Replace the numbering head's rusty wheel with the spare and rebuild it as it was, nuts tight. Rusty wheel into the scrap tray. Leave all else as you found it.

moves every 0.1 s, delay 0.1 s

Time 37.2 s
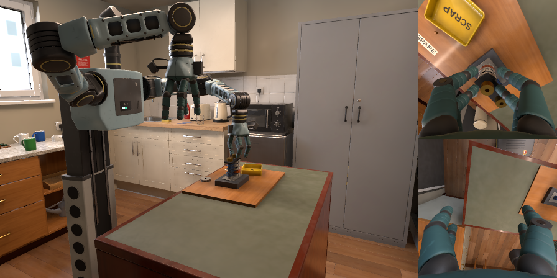C509 R482509425500600500528500596112t519434631i519566631m481566631r481434631e407471416 L531562529500600500529500404031t519524631i519477631m481477631r481523631e493489594

L498500490500571500500
L496499491500570500500
L495499493500560500500
L496499496499538500500
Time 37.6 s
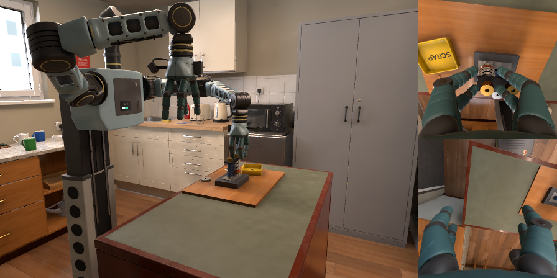C509 R482509425500600500528500596112t519434631i519566631m481566631r481434631e407471416 L530562525500600501449500414031t519524631i519477631m481477631r481523631e493491590

hold
L498500501499505500500
L499500501
hold
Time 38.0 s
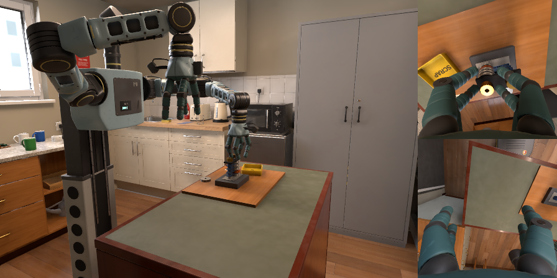C509 R482509425500600500528500596112t519434631i519566631m481566631r481434631e407471416 L530562524500600500430500429031t519524631i519477631m481477631r481523631e493491590

Lt500495500i500505500m500504500r500495500
L499499502500499500500t500488500i500512500m500511500r500488500
Lt500488500i500512500m500511500r500488500
L500499502500498499500t500497499i500504499m500504499r500495499
L500499502500496499500t500495496i500511494m500514494r500486493
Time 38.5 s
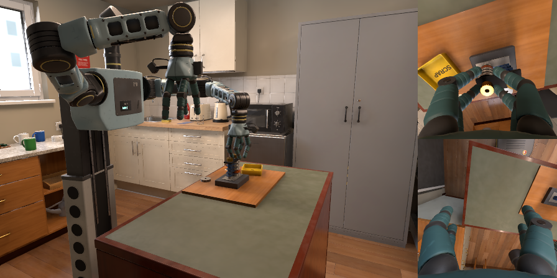C509 R482509425500600500528500596112t519434631i519566631m481566631r481434631e407471416 L530562524500600500430500428013t519514631i519485631m481482632r481518632e493491590

L500500503500489500500t500488492i500521487m500526486r500473485
L501499504500479500500t500481489i500529481m500535479r500464478
L502499507500462500500t500486493i500522486r500465479
L503498510500446500500t500493497i500512493m500528485r500472485e500494502
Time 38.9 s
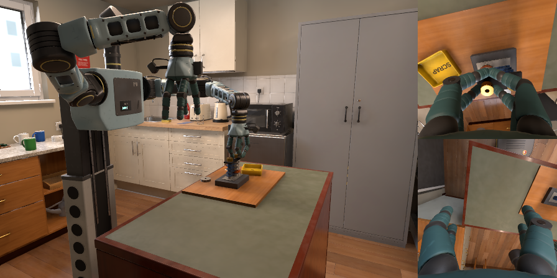C509 R482509425500600500528500596112t519434631i519566631m481566631r481434631e407471416 L530562524500600500439500421000t519508626i519497625m481483631r481516631e493491590

L502498512500435500500t500499500i500503499m500519492r500481491
L500498513500430500500t500506502i500493503m500509496r500490496
L497499513500429500500t500510504i500487505m500502499r500497499
L495499512500429500500t500509503i500488504
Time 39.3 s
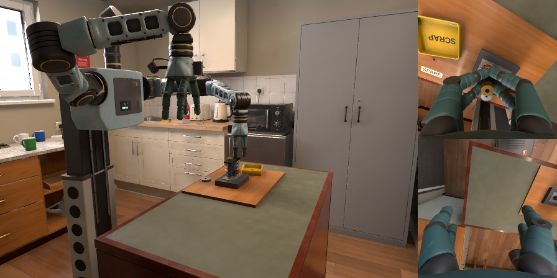C509 R482509425500600500528500596112t519434631i519566631m481566631r481434631e407471416 L531562528500600500513500401000t519511628i519495626m481483631r481517631e493489593

L493499511500429500500t500498499i500503498m500515494r500485494
L491499509500428500500t500485493i500521489m500528486r500471485
L490499507500428500500t500479489i500529482m500535480r500464479
L488499505500428500500t500485492i500522486r500465479e499491503
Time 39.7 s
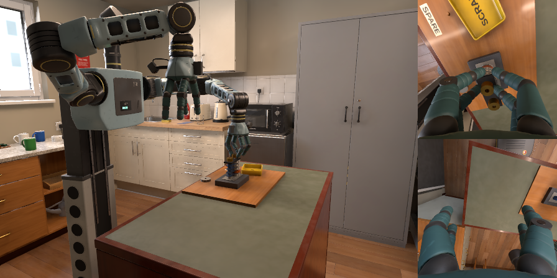C509 R482509425500600500528500596112t519434631i519566631m481566631r481434631e407471416 L530562531500600500576500434002t519511628i519493626m481483630r481517631e493488596

L488499503500429501500t500493497i500510494m500528486r500472485
L488498501500429501500t500499500i500501499m500519491r500481491
L488498498500428501500t500506503i500492504m500510497r500491497
L489499496500428500500t500510504i500486505m500503499r500498499
